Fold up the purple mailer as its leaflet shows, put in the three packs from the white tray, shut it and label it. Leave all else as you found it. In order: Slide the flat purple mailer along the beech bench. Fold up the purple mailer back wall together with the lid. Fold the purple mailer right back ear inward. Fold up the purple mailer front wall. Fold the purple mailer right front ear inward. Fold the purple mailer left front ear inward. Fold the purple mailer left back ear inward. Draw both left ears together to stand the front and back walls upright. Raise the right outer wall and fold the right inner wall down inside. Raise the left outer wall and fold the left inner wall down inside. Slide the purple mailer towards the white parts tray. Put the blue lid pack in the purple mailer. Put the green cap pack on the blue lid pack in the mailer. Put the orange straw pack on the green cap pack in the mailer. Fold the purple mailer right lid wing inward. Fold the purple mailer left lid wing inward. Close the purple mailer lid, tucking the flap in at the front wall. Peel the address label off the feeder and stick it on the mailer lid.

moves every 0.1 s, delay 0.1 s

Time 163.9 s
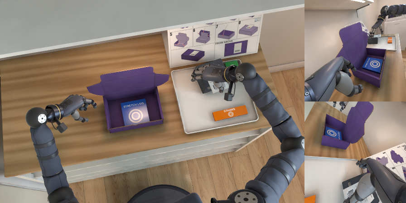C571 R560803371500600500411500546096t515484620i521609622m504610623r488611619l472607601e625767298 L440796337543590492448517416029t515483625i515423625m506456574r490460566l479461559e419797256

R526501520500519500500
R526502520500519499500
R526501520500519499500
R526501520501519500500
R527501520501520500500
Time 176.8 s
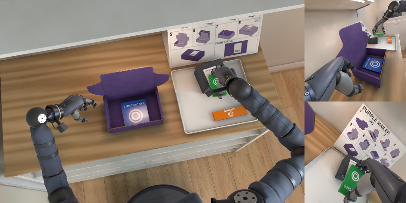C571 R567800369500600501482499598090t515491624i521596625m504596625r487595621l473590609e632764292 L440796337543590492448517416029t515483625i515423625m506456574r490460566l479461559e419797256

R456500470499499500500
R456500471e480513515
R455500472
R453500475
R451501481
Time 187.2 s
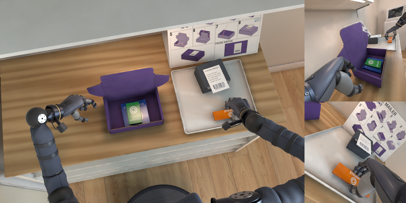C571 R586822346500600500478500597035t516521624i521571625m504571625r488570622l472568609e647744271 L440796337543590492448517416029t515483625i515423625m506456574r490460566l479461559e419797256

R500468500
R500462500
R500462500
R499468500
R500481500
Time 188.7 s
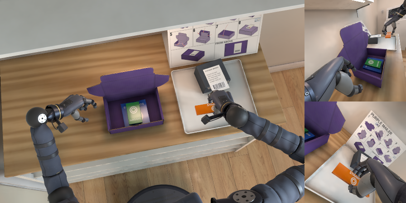C571 R561801346500600500479500598035t515521624i521570625m504570625r488570622l472568609e638762284 L440796337543590492448517416029t515483625i515423625m506456574r490460566l479461559e419797256

R448501499
R448501499
R448500498
R448500498
R448501498e449511523
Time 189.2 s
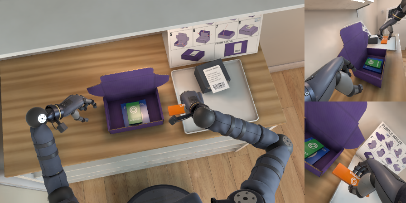C571 R533801345500600500479500598035t514521624i521570625m504570625r488570622l472568609e612779302 L440796337543590492448517416029t515483625i515423625m506456574r490460566l479461559e419797256

R448501499e449507520
R448500499e449505517
R448500499e449503514
R449501500t500515497i499493499m501495498r500498499e450501511
R451503501e453499507
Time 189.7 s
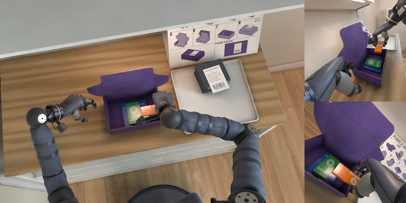C571 R505801345500600500479500598035t514521624i521570625m504570625r488570622l472568609e585783312 L440796337543590492448517416029t515483625i515423625m506456574r490460566l479461559e419797256

R455505502
R464511502
R474518501
R485524500
R493525500
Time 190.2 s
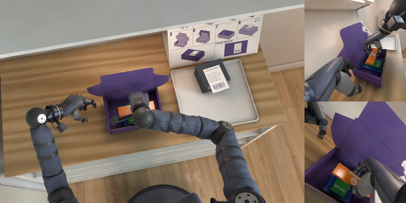C571 R483806345501600500479500598035t515521624i521570625m505570625r488570621l472568609e565784314 L440796337543590492448517416029t515483625i515423625m506456574r490460566l479461559e419797256

R498522500
R500518500
R501510500
Rt501514497r500499500
hold
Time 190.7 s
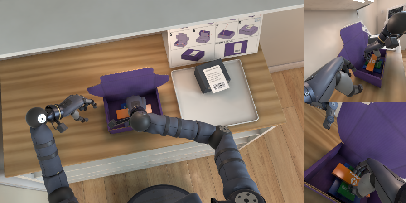C571 R481817346500600500479500598035t515521624i521570625m505570625r488570621l472568609e565788311 L440796337543590492448517416029t515483625i515423625m506456574r490460566l479461559e419797256

hold
Rt500507499i500496499m500498499r500499500
Rt499500500i500499500m500499500r500499500
Rt500498500i500501500m500501500r500501500l500502500
Rt500498500i500503500m500503500r500503500l500503500
R500500500500501500500t500497500i500504500m500504500r500505500l500505500
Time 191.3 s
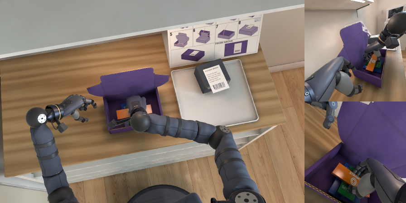C571 R481817345500600500479500598038t515519624i521571625m504571625r487570622l472568609e565788311 L440796337543590492448517416029t515483625i515423625m506456574r490460566l479461559e419797256

Rt500493500i500509500m500509500r500510500l500512500
Rt500494500l500512500
Rt500497500l500510500
hold
hold
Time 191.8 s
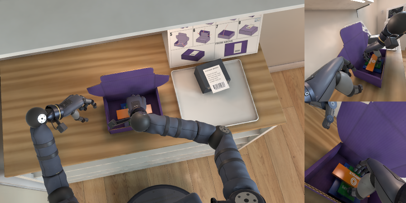C571 R481817346500600500479500598053t515512624i521580625m504580625r487581622l472582609e565788310 L440796337543590492448517416029t515483625i515423625m506456574r490460566l479461559e419797256

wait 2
R500494500
R500484500
R501475500500499500500e499488509
R502471500500498500500
R507471499501495501500
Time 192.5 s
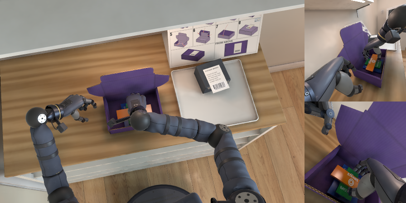C571 R481811345500600500479500598053t515513624i521581625m504581625r487581622l472584609e564785312 L440796337543590492448517416029t515483625i515423625m506456574r490460566l479461559e419797256

R512475499502492501500
R518480499502488502500
R522485499502485502500
R524488499503484502500
R525490499503483503500
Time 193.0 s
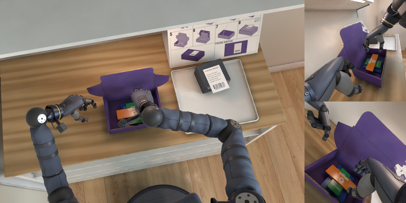C571 R489799345497600503462496593053t515513624i521581625m504581625r487581622l472584609e574781315 L440796337543590492448517416029t515483625i515423625m506456574r490460566l479461559e419797256

R525490499503483503500
R525490499503483503500
R525490498503483502500
R525491498503483502500e541488490
R525490499503483503500
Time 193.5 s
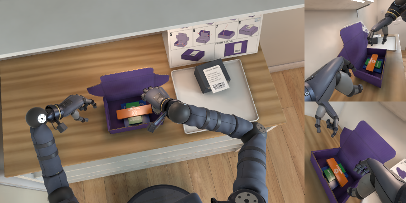C571 R502793345491599507436488576053t515513624i521581625m504581625r487581622l472584609e596779312 L440796337543590492448517416029t515483625i515423625m506456574r490460566l479461559e419797256

R525490499503483503500
R525490499503483503500
R525490499503483503500
R520492499503487502500
R510496500502493501500
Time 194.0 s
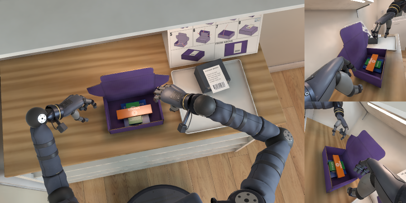C571 R515788344483598509416481551053t515513624i521581625m504581625r487581622l472584609e615771304 L440796337543590492448517416029t515483625i515423625m506456574r490460566l479461559e419797256

hold
hold
hold
hold
hold
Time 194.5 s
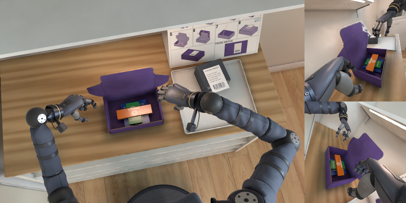C571 R517787344482598510413479545053t515513624i521581625m504581625r487581622l472584609e618770303 L440796337543590492448517416029t515483625i515423625m506456574r490460566l479461559e419797256

Rt500497501i499504501m500495498r500499500
Rt500490501i498512501m500482489r500485495l501493500
Rt500482500i496519500m501469471r501466478l504472493
Rt500479498i495520497m502469458r502463458l507457473
Rm502483464r503476454l505464457
Rm501493478r502491469l503482459
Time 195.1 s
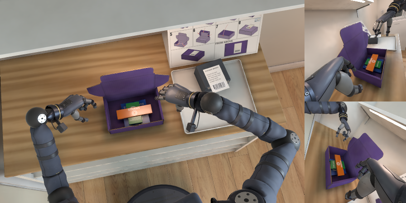C571 R517787344482598510413479546064t515496625i517600626m505550598r488549601l476556602e618770303 L440796337543590492448517416029t515483625i515423625m506456574r490460566l479461559e419797256

Rm500499491l501497476
Rm500499496r500500497l500501491
Rr500500498l501500498
Rr500500498l500500499
Rr500500498l500500499
Rr500500498
Rr500500498
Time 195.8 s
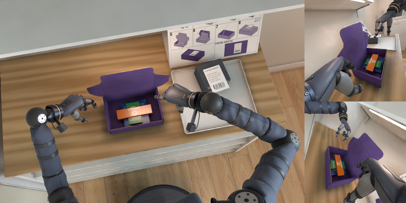C571 R517787344482598510413479546069t515488623i515601625m506544575r490540567l478539560e618770303 L440796337543590492448517416029t515483625i515423625m506456574r490460566l479461559e419797256

hold
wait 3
R502494506504494503500t500508501i500497500 L502502500499496497500
R504489513508489505500t500515501i500489500 L504504500497493494500
R505487516509486506500t500515501i500490500 L505505499496491493500e510511495
R505487516509486506500t500512500 L505505500496491494500
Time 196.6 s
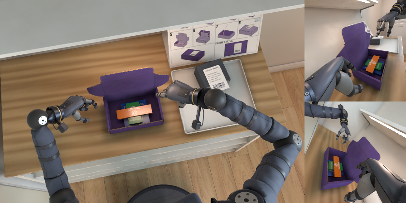C571 R518784348476596515410472535055t515499625i515593627m506544575r490540566l478539560e620769302 L441797337549587493455518412029t515483625i515423625m506456574r490460566l479461559e420799255

R505486517510486507500t500512500i500492499 L505506500496491494500
R504486517510486507500t500512500i500489500 L504505500497491493500
R504487516510486506500t500505500i500488500 L504505499497491493500
R505487516510486506500t500503500i500495500 L505505499496491493500
R505487517510486506500t500502500i500497500 L505505499496491493500
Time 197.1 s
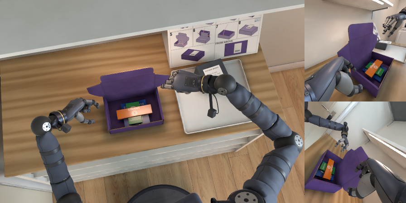C571 R520776357460589523409458505033t515514625i515579626m506544575r490540566l478539560e620769302 L444799337560580496473516405029t515483625i515423625m506456574r490460566l479461559e425804251

R504487517510486506500 L505505500497491493500
R504487517511486506500t500501500i500497500 L505506500497491493500
R504487517511486507500t501509499i501489499m500500498r500500498l501501498 L505506499496491493500
R505487517510486506500t501501500i499500500m500500499r500500499l501500500 L505505499496491494500
R505488517510486506500i499502500r500501500 L505505500496491494500
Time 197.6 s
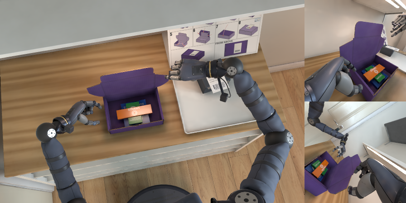C571 R521769366443578526418450473024t515519624i516572625m506544574r490540565l479539559e614772305 L447802337570571502491512401029t515483625i515423625m506456574r490460566l479461559e430809247

R504488517510487506500t500497500m500500501r500500501l500500501 L505505500497491493500
R502490516509487506500i500502500 L505506499496491493500e507506489
R499495513508488505500 L505505499496491493500e501504486
R494503510507490504500 L505505499497492493500e502505487
R486517504505494503500 L506505499497492493500e508506489
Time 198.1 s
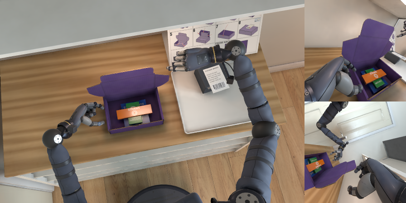C571 R522764374430567523433448447029t515517624i515577625m506544574r490540566l479539560e603771313 L450804337577563510509505400029t515483625i515423625m506456574r490460566l479461559e434812241

R481526500503497501500 L506505499497492494500e506505489
R486520498 L503503499498494496500e501503492
hold
R499500500500500500500 L500500500
hold
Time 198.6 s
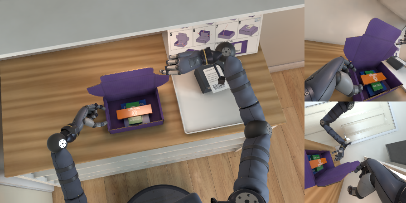C571 R516772374428565522436449442029t515517624i515577625m506544574r490540566l479539560e597775314 L452805337581557515518500402029t515483625i515423625m506456574r490460566l479461559e436814237

hold
hold
hold
R495508498 L502503500
R489517497 L504507500
R485522496e496509496 L504510500
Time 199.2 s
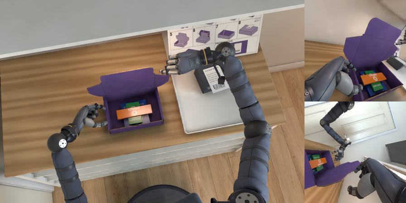C571 R515773374428565522436449442029t515517624i515577625m506544574r490540566l479539560e596775314 L452806337581557515518501402029t515483625i515423625m506456574r490460566l479461559e436814236

R486520496500502500500 L502511500e495499495
R491512495499508499500 L500511500e491498493
R496504494497514498500i500501500 L500514499e492499493
R499500495496518497500 L501514500
R499501495495518498500 Lt495500500i498499500
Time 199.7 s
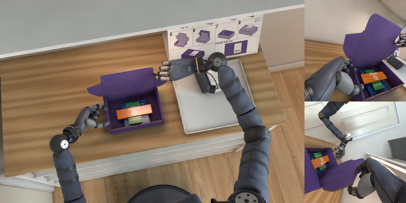C571 R510780372431567529430449450029t515517624i515577625m506544574r490540566l479539560e599780310 L453809337581556516518502402029t519484625i517424625m506456574r490460566l479461559e434814234

R499500496494518500500 L501513500497501501500t493500499
R499500496494518501500 Lt492500499i497498500
R498500496493518501500 Lt491500499
R498500496493518502500 Lt489501500
R497499496493517503500t501499501 L499510500497500501500i496499500
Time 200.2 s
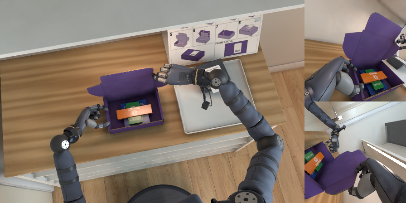C571 R510780369444571542418446482029t514517624i515578625m506544574r490540566l479539560e609781303 L453809337581556516518502402028t520483624i517423625m506456574r490460566l479461559e434814234

R496499495492517503500 Lt488501500
R496499495492517504500 Lt487501499i495499500
R495500495492517504500i499500500 Lt487501499
R494500496490516506500t503501500 Lt486501499i495498500
R494499498489515507500 Lt486501499
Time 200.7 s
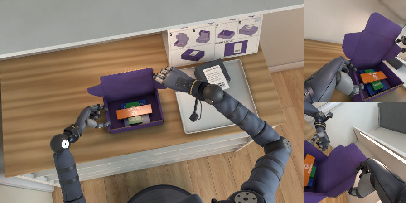C571 R509780366454574549420441514030t513515625i515577625m506544574r490540566l479539560e614781299 L454809337581556516518502402028t518483624i516423626m506456574r490460566l479461559e434814234

R495500499489512509500 Lt486501499
R495500499489510512500t504501499 Lt486501499
R495501499492509515500i499501500 Lt485501498
R496501498496508516500i499502500 Li496498499
R498501498500507517500t504500500
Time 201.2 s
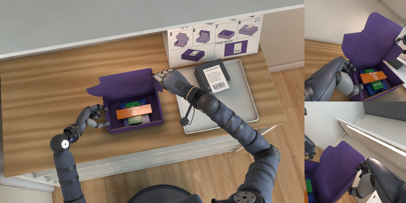C571 R507779364449573545439432541028t514517624i515576625m506544574r490540566l479539560e607793293 L453809337581556516518502402029t517483624i515423626m506456574r490460566l479461559e434814234

R499501499502506518500 Lt485501499
R500502500502505518500 Lt485501499i497498500
R501503501502506517500i501500500
R502503502499508516500 Li498498500
R502503502496510516500 Lt485501498
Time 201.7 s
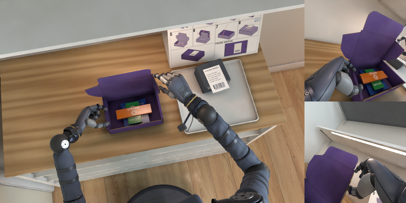C571 R507778363434553553468416544029t516517624i514578625m506544574r490540566l479539560e601806279 L453809337581556516518501402029t516483624i514423625m506456574r490460566l479461559e434814234

R501503503492510514500
R500504504489509511500 Lt484501498
R499505506485507507500t502499501e465510488 Li499498501
R499505507482504505500e479503501
R498504508481500503500t501498501e494497514
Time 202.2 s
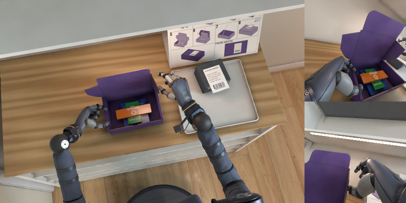C571 R509779364432547556495420560028t516518624i515578625m506544574r490540566l479539560e581817266 L453809337581556516518501402029t516483624i514423625m506456574r490460566l479461559e434814234

R497504508482497502500t501497500 Li499499500
R497505507482495501500t501497500 Lt483502499
R497505506482493501500
R496505506482492502500
R496505506483492503500
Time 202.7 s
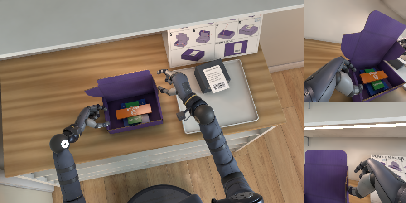C571 R509781366427559534494444583029t515517624i515578625m506544574r490540566l479539560e581813275 L453809337581556516518501402029t516484625i514423626m506456574r490460566l479461559e434814234

R497505506487490505500 Li499498500
R496504505491487507500 Lt482501498
R496503504494485507500
R495503503497484506500t501498500 Lt482502497i500498500
R495503502496486505500
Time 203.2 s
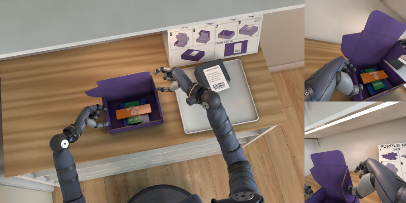C571 R507782366418556505479462590029t515516624i515578625m506544574r490540566l479539560e587808285 L453809337581556515518500402029t516483625i515423625m506456574r490460566l479461559e434814234

R495502502495489504500
R495502501494491502500
R496503501494492502500
R497503501496495501500
hold
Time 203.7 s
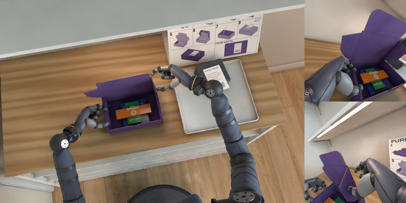C571 R505783366415550483463467587030t515516624i515578625m506544574r490540566l479539560e588804291 L453809337581556515518500402029t516484624i515422625m506456574r490460566l479461559e434814234

hold
R494502499496501502500t501503500i500496500 Li499499500
R490504498493503505500t500504500i500495500 Lt483502499
R488505499493504509500t500505500
R489505501495505512500t500504500i500495500
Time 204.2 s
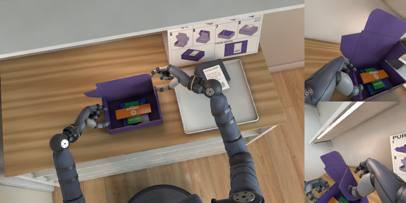C571 R504783365413546480464471589026t515518624i515575625m506544574r490540566l479539560e587804290 L453809337581557515518500402029t516484624i515422625m506456574r490460566l479461559e434814235

R491505502496505512500t500504500i500495500
R493504501495505510500t500503500 Lt490500498i500501500
R495502501496505507500t500504500i500495500 Lt497499499
R497501502497505504500t500504500i500495500 L501502499t501499500
R496502502496503501500t500504500i500495500 Lt503499500
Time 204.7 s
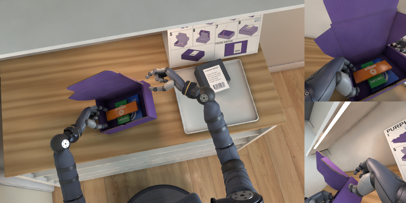C571 R499784366405527485477474594018t515523624i516569625m506544574r490540566l479539560e581810284 L453811337581557515518500402031t502485623i514422625m506456574r490460566l479461559e434814234

R496503503494502500500t500504500i500495500 Lt505499501
R496502503492500499500t500504500i500495500 Lt505500500
R496502503490500498500t500504500i500495500 Lt505500500
R497502503488500497500t499501500i500495500 Lt504500500
R498502503487500497500t500499500i501495500 Lt504500500m500500501
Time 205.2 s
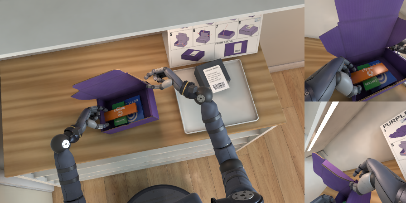C571 R497785367405526484480485597009t515529624i516561626m506544574r490540566l479539560e579809285 L453812337580558515518500402029t511484624i514422625m506456574r490460566l479461559e434814233

R499501502492500498500t500498500i501494500
Ri500494500
Ri500494500
R500500500500500500500t501506499i501495498
Rt501516496i502487494m500500498r500500498l500500498
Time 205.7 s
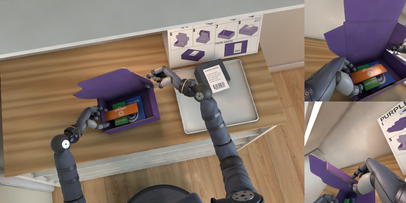C571 R497786368405526481480498598007t515527624i516554626m506544574r490540566l479539560e579808287 L453812337581557515518500402029t516484624i514422625m506456575r490460566l479461559e434814233

Rt502521494i503484492m500500497r500500497l501500497
Ri503485492
Rt502516495i503484492m500500497r500500497l501501497 Lm499500500
Rt500510497i501488495m500500497r500500497 Lt498500501
Rt501510497m500500497l500500498 L500498500t498507501i501494500
